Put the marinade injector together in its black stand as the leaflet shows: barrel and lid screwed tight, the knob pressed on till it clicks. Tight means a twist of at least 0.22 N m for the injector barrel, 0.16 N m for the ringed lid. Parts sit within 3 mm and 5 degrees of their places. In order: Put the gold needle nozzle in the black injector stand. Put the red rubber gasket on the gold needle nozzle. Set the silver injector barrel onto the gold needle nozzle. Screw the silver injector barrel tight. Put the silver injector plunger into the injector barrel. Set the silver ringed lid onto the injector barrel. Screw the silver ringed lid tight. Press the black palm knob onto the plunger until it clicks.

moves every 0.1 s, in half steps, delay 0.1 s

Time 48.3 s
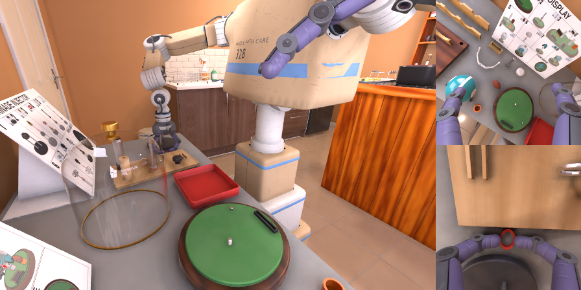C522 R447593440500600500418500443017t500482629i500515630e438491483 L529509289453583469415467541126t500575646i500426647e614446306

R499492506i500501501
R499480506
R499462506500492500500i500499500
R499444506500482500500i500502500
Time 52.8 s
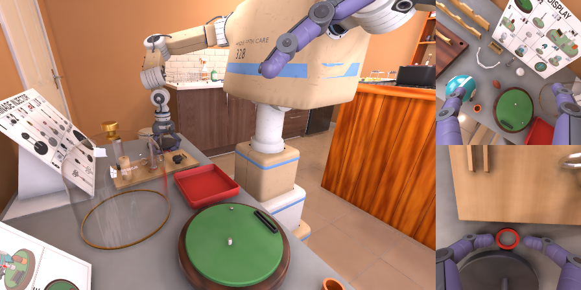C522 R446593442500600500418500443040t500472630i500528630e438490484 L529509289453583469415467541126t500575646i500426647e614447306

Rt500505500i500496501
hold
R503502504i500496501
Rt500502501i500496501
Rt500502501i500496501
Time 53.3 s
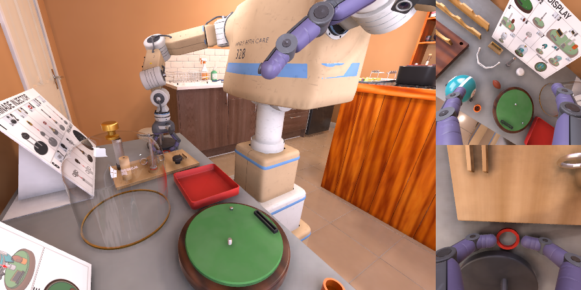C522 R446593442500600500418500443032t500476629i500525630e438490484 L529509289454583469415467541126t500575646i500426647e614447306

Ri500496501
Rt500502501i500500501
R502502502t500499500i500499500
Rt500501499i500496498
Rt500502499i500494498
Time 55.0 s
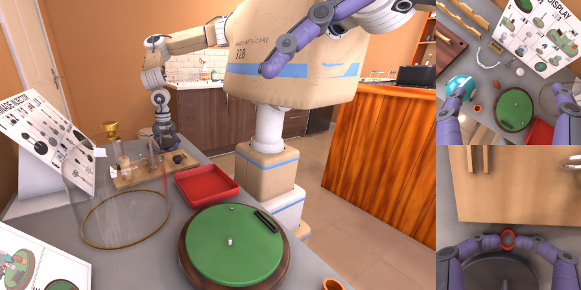C522 R447593442500600500418500443017t500482629i500516629e438491484 L529509289454583469415467541126t500575646i500426647e614447306

R502500500
hold
hold
hold
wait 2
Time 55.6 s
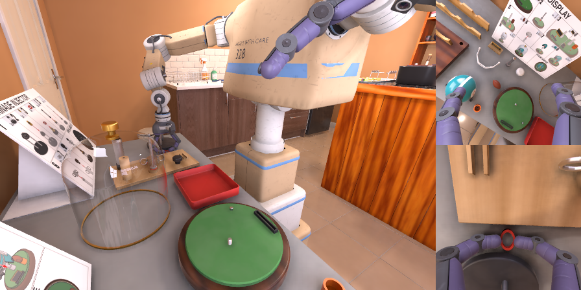C522 R447593441500600500418500443016t500483628i500515629e438491484 L529509289454583469415467541126t500575646i500426647e614447306

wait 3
R502494502i500498500
R503480504
R501468508
R505474520t500502500i500498500
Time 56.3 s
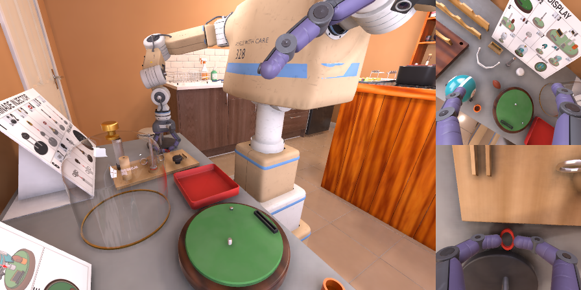C522 R447591442500600500418500443016t500482629i500515629e438490484 L529509289454583469415467541126t500575646i500426647e614447306

R509492531
R506506525
R502512512t500503499i500497499
hold
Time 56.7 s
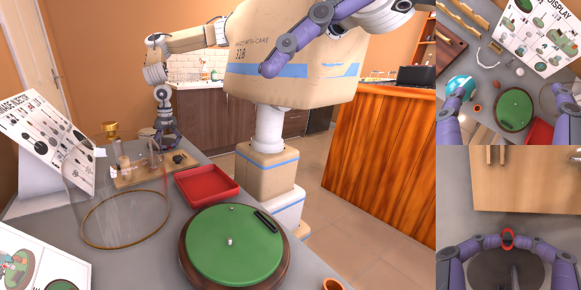C522 R448590446500600500418500443015t500483630i500515630e437489489 L529509289454583469415467541126t500575646i500426647e614447306

hold
hold
Ri500497500
Ri500498500
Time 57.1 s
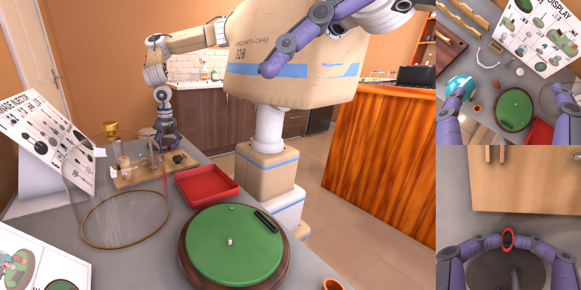C522 R448591446500600500418500443014t500484630i500514630e438489489 L529509289454583469415467541126t500575646i500426647e614447306

Rt500501500i500499500
R500500502t500499500i500501500
Rt500496500i500504500
Rt500494500i500506499
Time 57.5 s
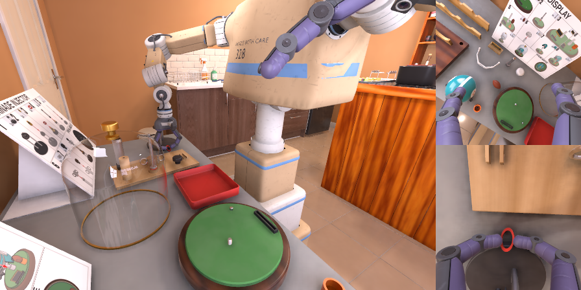C522 R448591446500600500418500443015t500483630i500515630e438489489 L529509289454583469415467541126t500575646i500426647e614447306

Rt500488501i500513500
Rt500491501i500510501
Rt500496501
Rt500500499
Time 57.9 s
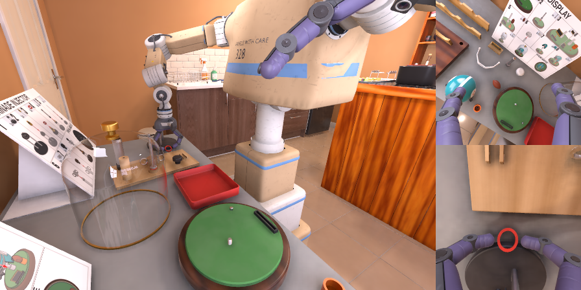C522 R448591446500600500418500443038t500472631i500526630e438489489 L529509289454583469415467541126t500575646i500426647e614447306

hold
hold
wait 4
R502500502
R502504502
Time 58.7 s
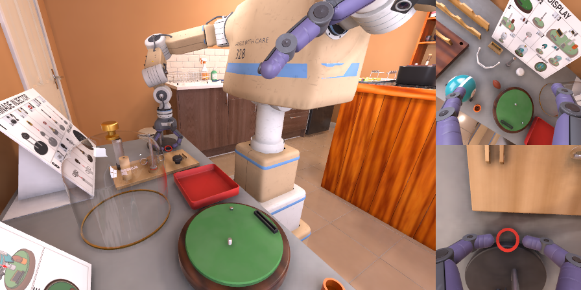C522 R448591446500600500418500443038t500473630i500527631e438489489 L529509289454583469415467541126t500575646i500426647e614447306

R500506502
R500508502
hold
hold
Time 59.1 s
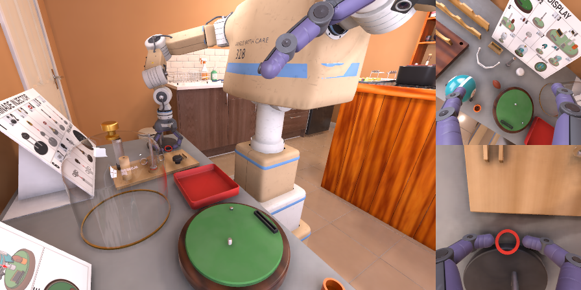C522 R448592446500600500418500443038t500473630i500527631e438490488 L529509289454583469415467541126t500575646i500426647e614447306

hold
R502496502t500506500i500495500
hold
R500496502i500495500
Rt500497500i500499499
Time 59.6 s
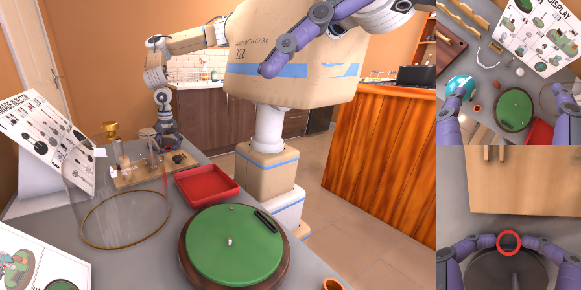C522 R448593446500600500418500443031t500477630i500524631e438490488 L529509289454583469415467541126t500575646i500426647e614447306

Rt500499500i500497499
Ri500497499
Rt500502499
Rt500502499i500497499
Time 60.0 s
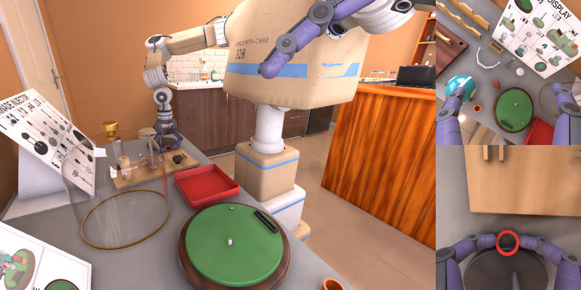C522 R448592446500600500418500443029t500476630i500521630e438490488 L529509289454583469415467541126t500575646i500426647e614447306

Rt500502500
Rt500502500
Ri500498500
R500496502
